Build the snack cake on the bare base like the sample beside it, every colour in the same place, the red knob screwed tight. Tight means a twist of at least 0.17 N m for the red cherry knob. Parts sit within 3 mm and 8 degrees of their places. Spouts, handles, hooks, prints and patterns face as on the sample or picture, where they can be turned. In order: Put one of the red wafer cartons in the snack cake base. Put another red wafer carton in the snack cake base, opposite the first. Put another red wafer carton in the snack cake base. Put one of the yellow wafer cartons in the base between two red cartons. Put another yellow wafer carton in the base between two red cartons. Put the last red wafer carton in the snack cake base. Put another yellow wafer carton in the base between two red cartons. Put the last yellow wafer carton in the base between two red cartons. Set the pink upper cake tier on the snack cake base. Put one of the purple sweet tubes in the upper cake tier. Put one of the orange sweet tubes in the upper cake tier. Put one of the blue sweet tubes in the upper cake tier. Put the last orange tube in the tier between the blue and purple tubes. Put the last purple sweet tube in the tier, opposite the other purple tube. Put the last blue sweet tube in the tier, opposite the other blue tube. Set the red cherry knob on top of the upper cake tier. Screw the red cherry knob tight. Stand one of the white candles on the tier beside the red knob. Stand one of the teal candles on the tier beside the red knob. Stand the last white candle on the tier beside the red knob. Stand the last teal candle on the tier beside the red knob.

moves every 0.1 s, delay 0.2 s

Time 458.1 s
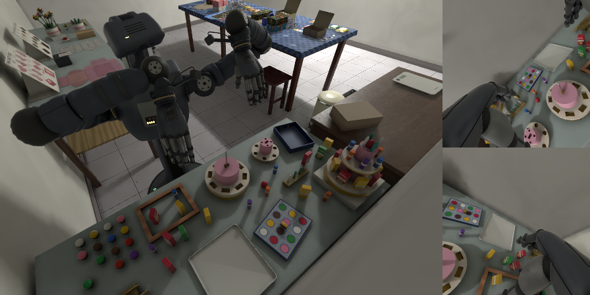C547 R464612350500600500538500407096t515488623i521606624m504606625r487607622l472604602e382578339 L512603405500600500463500593096t515512623i521394624m504394625r487393622l472396602e538592490

hold
R500498500 L500498500
R500494500e500494500 L500494500e500494500
R500488500e500488500 L500488500e501488500
R499483500e500482500 L499483500e501483500
R499479500e500479500 L499479500e499479500
R500474500e500477501 L500474500e497475501
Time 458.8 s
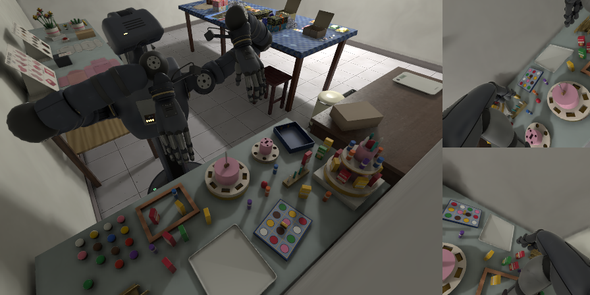C547 R464607350500600500538500407096t515488623i521606624m504606625r487607622l472604602e382573339 L512597405500600500463500593096t515512623i521394624m504394625r487393622l472396602e538587490

R500476500e500479501 L500476500e498477501
R500480500e500481500 L499480500e500480500
R500481500e500481500 L500481500e500481500
R500481500e500481500 L500481500e500481500
R499481500e500481500 L500480500e500481500
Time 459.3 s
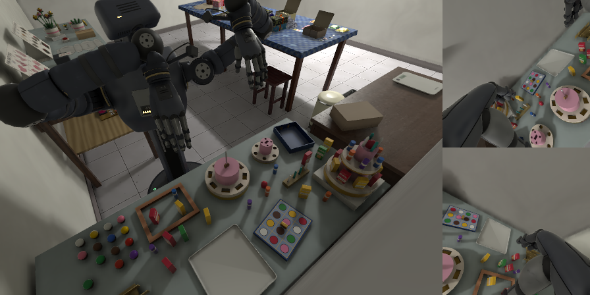C547 R464594350500600500538500407096t515488623i521606624m504606625r487607622l472604602e382561340 L512585405500600500463500593096t515512623i521394624m504394625r487393622l472396602e537574491

R499482501e500481500 L500481500e500481500
R500481500e500481500 L499481500e500481500
R500481500e500481500 L499482500e501482500
R500481500e500481500 L500482500e501482500
R500481500e500481500 L500481500e500481500
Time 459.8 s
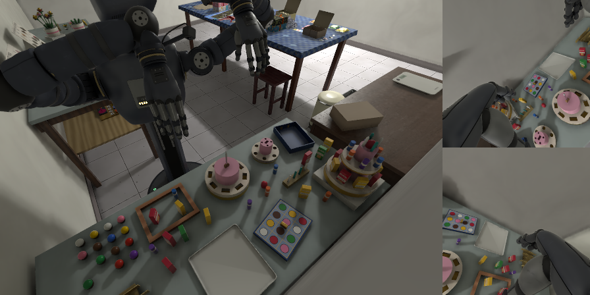C547 R464583350500600500538500407096t515488623i521606624m504606625r487607622l472604602e382551340 L512574405500600500463500593096t515512623i521394624m504394625r487393622l472396602e537564490

R500482500e500481500 L500481500e500481500
R499482500e500481500 L500481500e500481500
R499481500e500481500 L500481500e500481500
R500480500e500481500 L500481500e500481500
R500482500e500482499 L500482500e501482500
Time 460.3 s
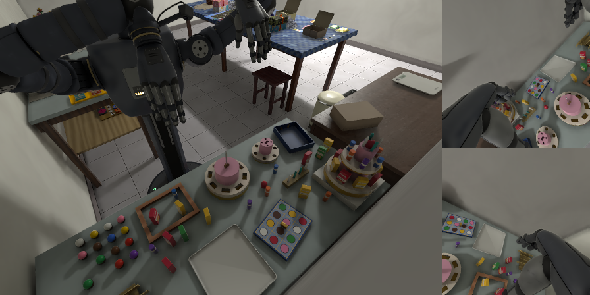C547 R464573350500600500538500407096t515488623i521606624m504606625r487607622l472604602e382540340 L512563405500600500463500593096t515512623i521394624m504394625r487393622l472396602e537553491

R500487500e500483498 L499486500e503486499
R500492500e500489499 L499492500e503492499
hold
hold
hold
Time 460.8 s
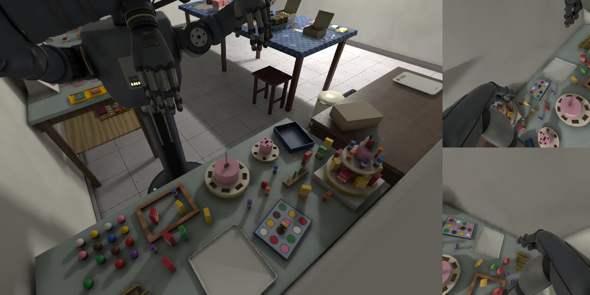C547 R464567350500600500538500407096t515488623i521606624m504606625r487607622l472604602e382533339 L512558405500600500463500593096t515512623i521394624m504394625r487393622l472396602e538547490

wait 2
R500500500
R501502502502500499500
R503505505506500498500
R506507509510499496500e498505496 L500500500
R508510514514500494500e497506496
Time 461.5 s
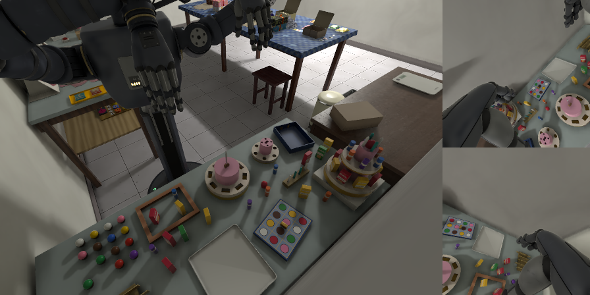C547 R465567351501600502538502407096t515488623i521606624m504606625r487607622l472604602e383534339 L512557405500600500463500593096t515512623i521394624m504394625r487393622l472396602e538547490

R510512519519500493500e497511494
R512511524525501492500e497515492
R513508528530503491500e496517491
R514504532534505490500e495520490
R515497534538507489500e494522490
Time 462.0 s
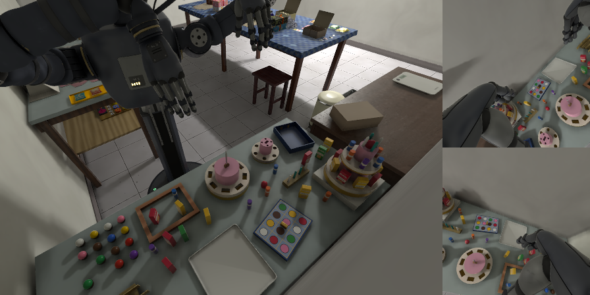C547 R471573363515592537539529413096t515488623i521606624m504606625r487607622l472604602e381541335 L512557405500600500463500593096t515512623i521394624m504394625r487393622l472396602e538547490

R515488533543509489500e493524490
R515479528548511491500e493527490
R516470520552514492500e491530490
R516463509555517494500e490532491
R516459494558518497500e491532493
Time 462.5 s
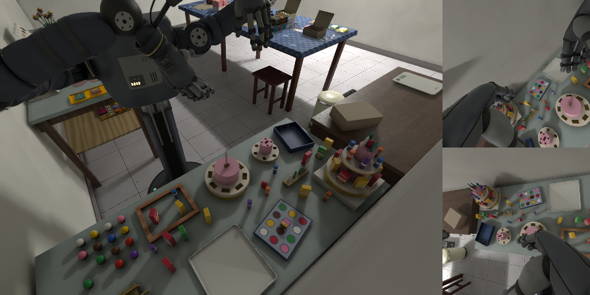C547 R480567381538542583539574445096t515488623i521606624m504606625r487607622l472604602e378551331 L512557405500600500463500593096t515512623i521394624m504394625r487393622l472396602e538547490

R515457477561519499500e489533494
R514461459563520501500e487536495
R512470442564520503500e487534496
R510483428565520505500e488535499
R506500418565520506500e485534500
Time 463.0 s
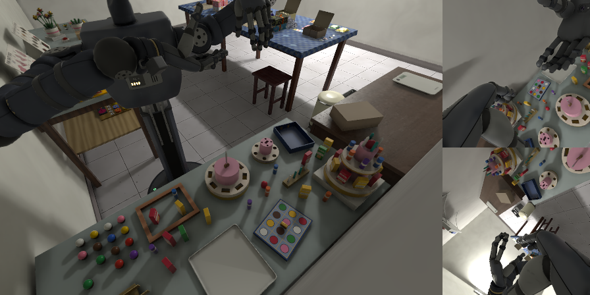C547 R491539369568444546541582539096t515488623i521606624m504606625r487607622l472604602e371572327 L512557405500600500463500593096t515512623i521394624m504394625r487393622l472396602e538547490

R501518414564520506500
R496536414563519507500
R491550420560519508500
R486563429557518508500
R481571441554518507500e486527507
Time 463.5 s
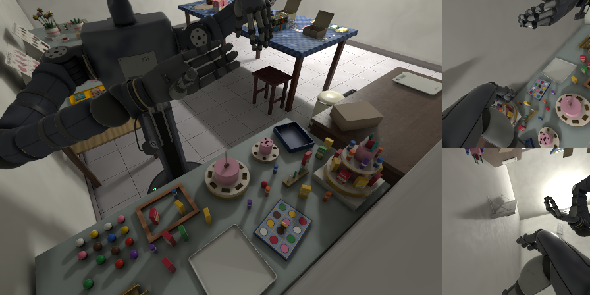C547 R491548319572457445562505578096t515488623i521606624m504606625r487607622l472604602e363589328 L512557405500600500463500593096t515512623i521394624m504394625r487393622l472396602e538547490

R478574454550518508500e488526508
R476574466545516508500e488520507
R476571478541515507500e489518507
R476564487536514507500e491517507
R477555494530512507500e492513506
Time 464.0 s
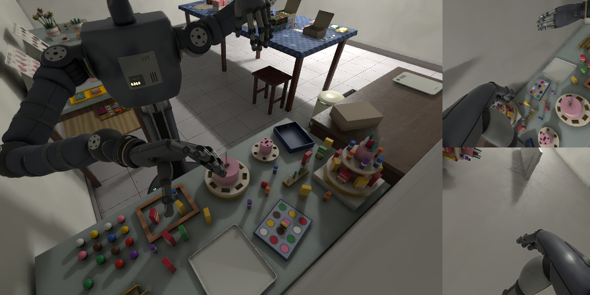C547 R479586293551529419583458537096t515488623i521606624m504606625r487607622l472604602e357599332 L512558405500600500463500593096t515512623i521394624m504394625r487393622l472396602e538547490

R480545498524510506500e493509504
R484535501519508505500
R488526502514506504500
R492516502509504502500
R497506501504502501500
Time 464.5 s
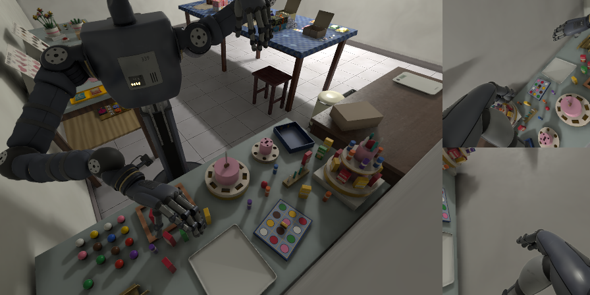C547 R467617290530573439590458494096t515488623i521606624m504606625r487607622l472604602e353606335 L512558405500600500463500593096t515512623i521394624m504394625r487393622l472396602e538547490

hold
hold
R500500500
hold
Rm500498500
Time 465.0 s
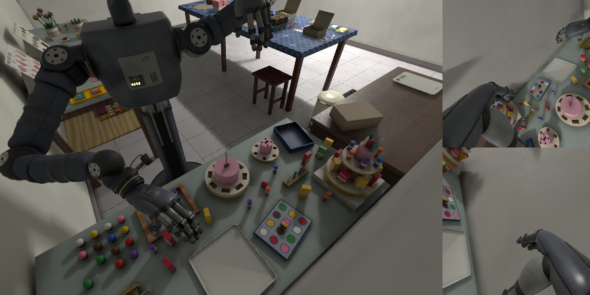C547 R465622291526579445591460487096t515488623i521606624m504606625r487607622l472604602e352607335 L512557405500600500463500593096t515512623i521394624m504394625r487393622l472396602e538547490

Ri498500500m500481499r500489501l500498501
Ri496500500m500456485r500458494l502476507
Ri495500500m502445462r502437467l506446496
Rm502458456r503449447l507439468
Ri498500500m502482469r502476456l504462454
Rr501496479l502488463
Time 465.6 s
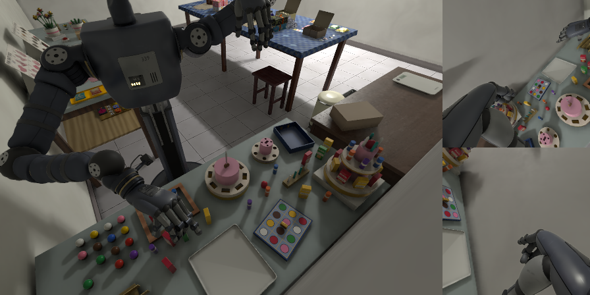C547 R465622291526579444591460487076t515488623i517605624m505553600r488551603l476563606e352607335 L512557405500600500463500593096t515512623i521394624m504394625r487393622l472396602e538547490

Rm500499494l500500484
Rt500501500i500499500m500500495r500501495l501500494
R497500502t500509501i500491501
R493500505501500501500t500513501i500488501
R486499510504501502500t500515501i500485501
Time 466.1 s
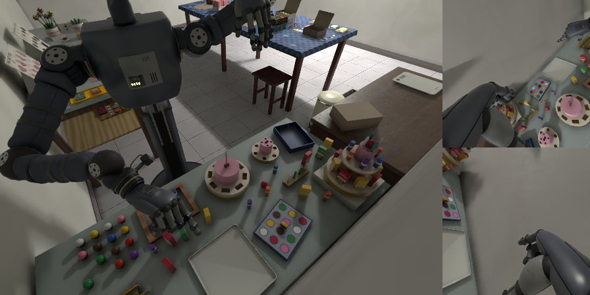C547 R464622292526579444591460487068t515490624i516602625m506544575r490540567l479539560e352607335 L512558405500600500463500593096t515512623i521394624m504394625r487393622l472396602e538547490

R478499516506503504500t500513500i500486500
R476500517507503504500t500513500i500487500
R479501515507502504500t500503500i500498500
R482507513508503504500t500514499i500488499m500500498r500500499l500501499
R482517512510504505500t500503500i500496500m500499500r500499500l500501500
